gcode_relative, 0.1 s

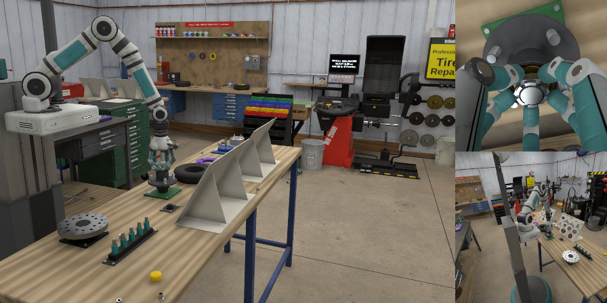R 463 265 127, 0 0 -100, -94 -35 0, 34, tips 0 -25 147, 24 -8 147, 15 21 146, -15 20 147, -24 -8 147. Base. Camera 1400 -1143 670, -38 88 -27, 92 40 1

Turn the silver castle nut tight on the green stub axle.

G91 G1 X0.0 Y0.0 Z0.0 A0.0 B0.0 C-1.1 S16.7
M100 (thumb) 0.0 -2.5 -0.1
M100 (middle) -0.5 -1.2 0.0
M100 (ring) 1.5 -1.6 -0.4
M100 (little) 1.8 0.9 0.1
